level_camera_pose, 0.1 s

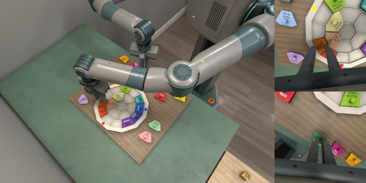R 14 750 568, 0 100 -1, -96 1 27, 10. L -204 747 389, 0 100 0, 87 0 -50, 29. Base. Camera 808, -3 87 50, 100 3 0
R503687392500600499404501527010 L449687347500600500587500450029 B500500500

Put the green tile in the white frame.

R502680389500600500400500493000 L455684343500600500587500450029
